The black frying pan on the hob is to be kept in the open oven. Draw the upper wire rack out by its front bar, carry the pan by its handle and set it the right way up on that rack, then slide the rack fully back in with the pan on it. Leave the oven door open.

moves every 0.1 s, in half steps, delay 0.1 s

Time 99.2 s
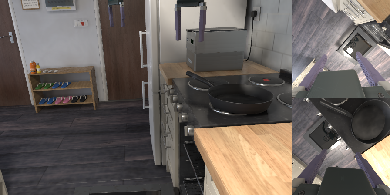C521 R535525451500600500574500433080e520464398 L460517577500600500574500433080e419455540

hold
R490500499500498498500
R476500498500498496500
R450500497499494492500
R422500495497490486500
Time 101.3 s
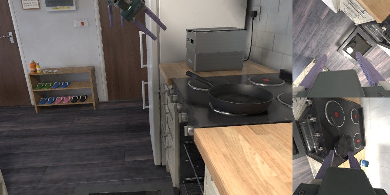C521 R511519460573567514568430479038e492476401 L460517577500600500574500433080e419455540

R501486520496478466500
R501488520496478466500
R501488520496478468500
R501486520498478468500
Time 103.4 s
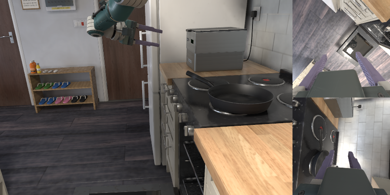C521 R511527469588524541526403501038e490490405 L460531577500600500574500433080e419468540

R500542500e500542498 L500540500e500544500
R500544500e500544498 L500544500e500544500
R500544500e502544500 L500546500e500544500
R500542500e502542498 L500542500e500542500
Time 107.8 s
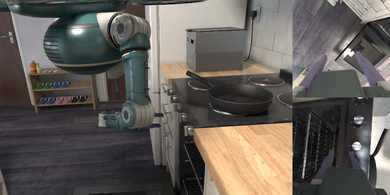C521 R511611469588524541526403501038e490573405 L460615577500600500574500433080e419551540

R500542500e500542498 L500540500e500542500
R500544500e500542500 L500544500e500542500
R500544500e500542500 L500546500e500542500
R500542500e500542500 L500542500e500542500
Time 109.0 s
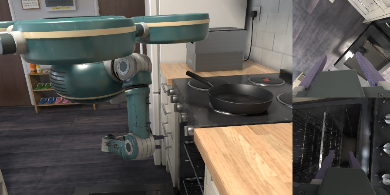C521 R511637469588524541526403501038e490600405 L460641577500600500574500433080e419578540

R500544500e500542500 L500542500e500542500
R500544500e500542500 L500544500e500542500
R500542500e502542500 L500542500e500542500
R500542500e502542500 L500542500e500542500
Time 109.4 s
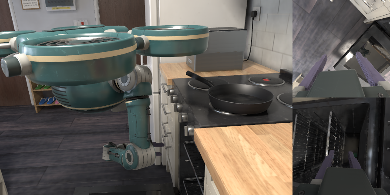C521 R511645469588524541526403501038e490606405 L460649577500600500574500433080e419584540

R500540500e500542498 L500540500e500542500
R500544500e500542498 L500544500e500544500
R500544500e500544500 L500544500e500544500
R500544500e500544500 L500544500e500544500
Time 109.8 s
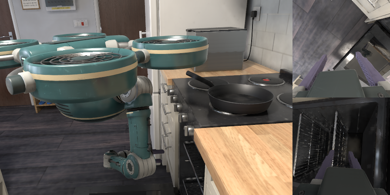C521 R511654469588524541526403501038e490615405 L460658577500600500574500433080e419593540

R500540500e502542498 L500538500e500542500
R500534500e502540496 L500532500e498540502
R500526500e502536496 L500528500e498534502
R500520500e502526496 L500522500e500526502
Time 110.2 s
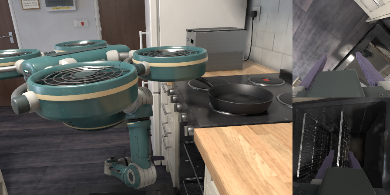C521 R511662469588524541526403501038e490626405 L460666577500600500574500433080e419604540

R500514500e500516498 L500514500e500514500
hold
hold
hold
hold
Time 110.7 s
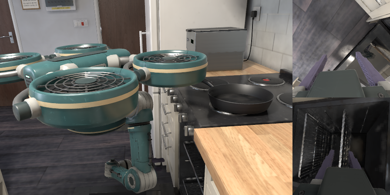C521 R511664469588524541526403501038e490628404 L460668577500600500574500433080e419606540

R514506501
R532510500
R560514498
R582520495
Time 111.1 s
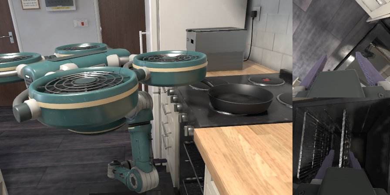C521 R516665469588524541526403501038e492628404 L460668577500600500574500433080e419606540

R596524496
R598524496
R590522502
R578520505
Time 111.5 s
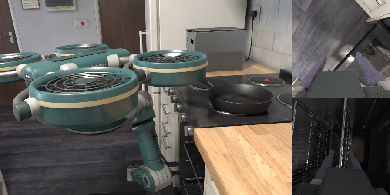C521 R536670469588524541526403501038e502626403 L460668577500600500574500433080e419606540

R561516510
R545512515500500502462
R531508514
R517506509
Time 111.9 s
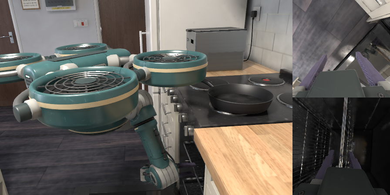C521 R548673472588524541526403501038e509624405 L460668577500600500574500433080e419606540

R508504503
hold
hold
hold
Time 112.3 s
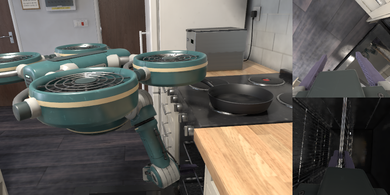C521 R550673472588524541525403501016e509624406 L460668577500600500574500433080e419606540

R498506500500500502500
hold
hold
R488504499
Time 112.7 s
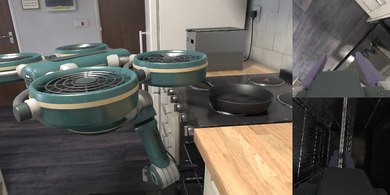C521 R550673472588523541524403501015e509625406 L460668577500600500574500433080e419606540

R474502498
R444502496
R418500495e470510500
R402500496
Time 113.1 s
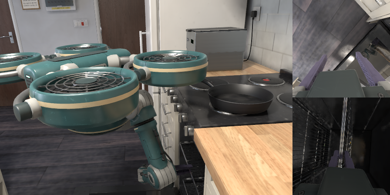C521 R540673471588523541524403501015e504626406 L461668577500600500574500433080e419606540

R396500493
R394500493
R392500493
R392500493
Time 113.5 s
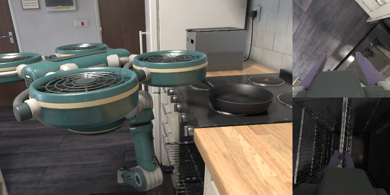C521 R518673470588523541524403501015e492629408 L460668577500600500574500433080e419606540

R392500493
R396500493
R402498494
R416498495
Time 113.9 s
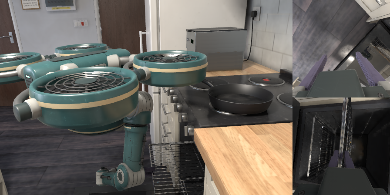C521 R499673470588523541524403501015e480630411 L460668577500600500574500433080e419606540

R434498494e447488511
R456498495e462490506
R474498496500500502523
R488498497
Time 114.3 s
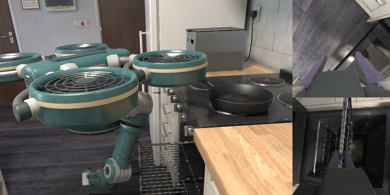C521 R487673469588523541525403501015e469628415 L460668577500600500574500433080e419606540

hold
hold
hold
hold
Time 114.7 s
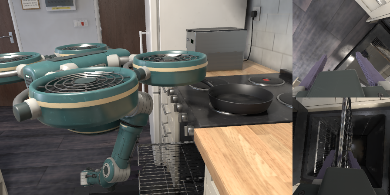C521 R486673469588524541525403501038e468627415 L460668577500600500574500433080e419606540

hold
hold
R492498495
R483494491
R469488486e473486486
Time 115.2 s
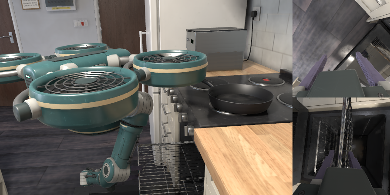C521 R485672468588524541526403501038e468627415 L460668577500600500574500433080e419606540

R461484483e463482484
R465486484e469484488
R477490488e480488495
R490494495e490492497
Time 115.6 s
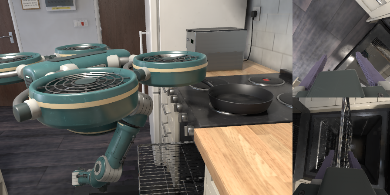C521 R478670465588524541526403501038e462624412 L460668577500600500574500433080e419606540

hold
R500500500
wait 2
R500498500 L500498500
R500492500e502492500 L500494500e500492500
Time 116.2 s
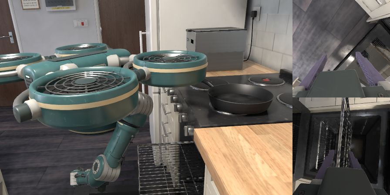C521 R477669465588524541526403501038e460623412 L460668577500600500574500433080e419606540

R500486500e502484500 L500486500e502484500
R500478500e500476500 L500478500e502476500
R500470502e500470500 L500470500e500470500
R500462500e500462498 L500462500e500462500
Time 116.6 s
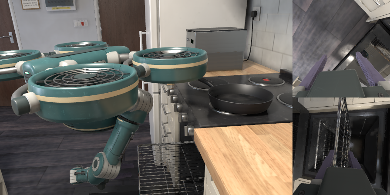C521 R477664465588524541526403501038e460619412 L460663577500600500574500433080e419602540

R500456500e502458496 L500456500e500458500
R500450500e503458492 L500450500e500456502
R500450500e503458492 L500448500e498456502
R500454500e502458496 L500454502e500458500
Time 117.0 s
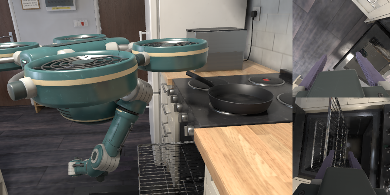C521 R477656465588524541526403501038e461612411 L460655577500600500574500433080e419595540

R500458500e500458500 L500458500e502458500
R500460500e500458500 L500460500e502458500
R500458500e500458500 L500458500e500458500
R500460500e500458500 L500460500e500458500
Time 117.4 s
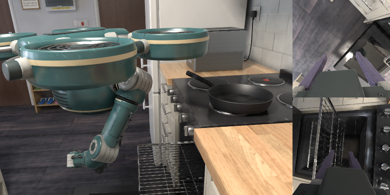C521 R477647465588524541526403501038e461604411 L460646577500600500574500433080e419586540

R500460500e502458500 L500460500e500460500
R500460500e500458500 L500460500e500460500
R500460500e500458500 L500460500e500458500
R500462500e500460500 L500462500e500460500
